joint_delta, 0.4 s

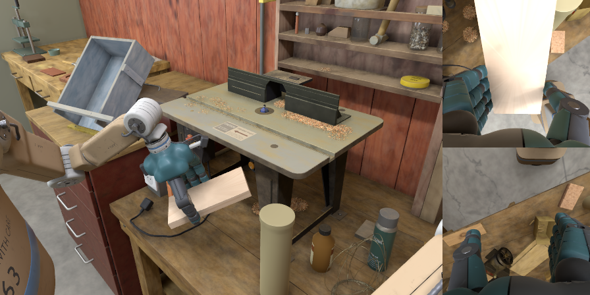R joints 58 16 61 19 -116 -81, 664 -241 308, 0 0 -100, 0 100 0, 156, tips 0 -96 181, 43 93 184, 14 93 184, -14 93 184, -43 93 184. L joints 10 46 132 -130 107 -66, 435 324 296, 34 -6 -94, -19 -98 0, 113, tips 0 71 180, 43 -68 184, 14 -68 184, -14 -68 184, -43 -68 184. Torso joints 563. Camera 306 -434 869, 24 84 -48, 95 -30 -5

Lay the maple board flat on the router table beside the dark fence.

R499500502500500500500 L614596497618484389485t500470500i500514501m500514501r500514501l500514501
